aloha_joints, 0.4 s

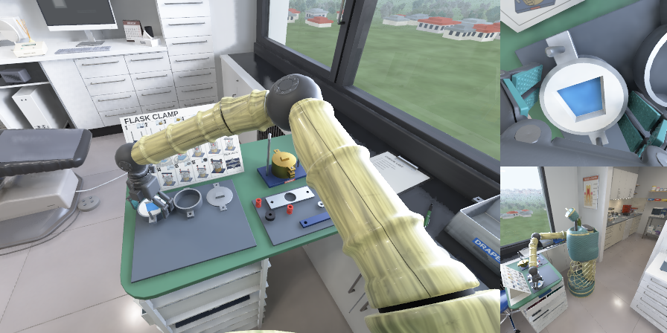R joints 104 -5 63 83 -71 -64 -76, 683 286 23, 0 0 -100, -39 -92 -1, 112. Torso joints 544. Base. Head -5 40. Camera 135 -8 657, 76 -7 -64, -9 -100 0
[1.809, -0.095, 1.092, 1.442, -1.244, -1.118, -1.331, 1.00, 0.544, 0.000, 0.000, 0.000, -0.091, 0.700]

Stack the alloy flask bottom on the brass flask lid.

[1.810, -0.095, 1.093, 1.441, -1.243, -1.119, -1.339, 0.62, 0.544, 0.000, 0.000, 0.000, -0.093, 0.700]
